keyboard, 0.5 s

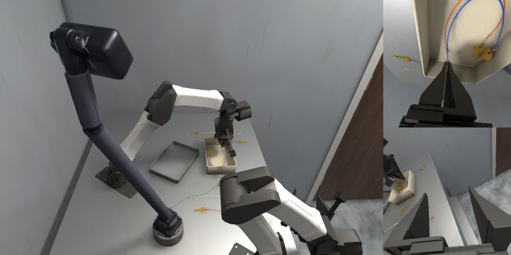R 373 676 520, 12 30 95, 95 24 -20, 75. L 140 760 850, -1 91 41, -100 1 -3, 3. Camera 810, 0 61 79, 100 -1 0

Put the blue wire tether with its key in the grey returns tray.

L> a19 r52 s23 e11 l1 x3
